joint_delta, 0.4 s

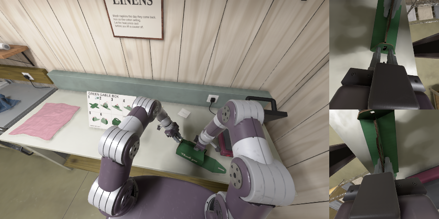R joints -4 23 43 99 33 14 -99, 396 -138 128, 5 13 -99, 95 -32 0, 8. L joints -11 40 42 69 52 49 -141, 436 -18 133, -19 -57 -80, -94 33 0, 22. Torso joints 926. Base. Camera 21 13 875, 67 11 -74, 16 -99 0

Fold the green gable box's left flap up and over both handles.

R497509520485515490487497 L495505505496512498492500 B500500500
